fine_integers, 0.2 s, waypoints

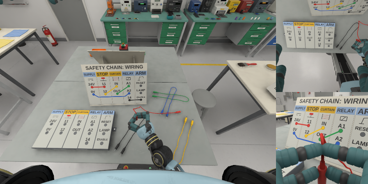R 358 17 1031, 85 52 -4, 52 -86 0, 0, tips 19 -5 108, 19 6 108, -19 12 108, -19 -11 108. L 469 272 1467, 0 0 -100, 0 -100 0, 112, tips 19 66 131, 19 -66 131, -19 -66 131, -19 66 131. Base. Head 0 53. Camera 126 1 1524, 61 0 -80, 0 -100 0
35808,1689,103077,-19604,-5461,-18753,0,1857,-536,10822,1857,649,10807,-1857,1162,10819,-1857,-1136,10808,46889,27197,146731,31404,1,-26,11170,1856,6609,13105,1857,-6613,13102,-1857,-6612,13102,-1857,6612,13102,0,0,0,9,9193

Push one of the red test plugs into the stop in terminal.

35808,1696,103080,-19607,-5463,-18750,0,1857,43,10418,1857,-212,10144,-1857,269,10218,-1857,-337,10292,46892,27199,146730,31408,1,-28,11170,1856,6609,13105,1857,-6613,13102,-1857,-6612,13102,-1857,6612,13102,18,16,1,12,9188
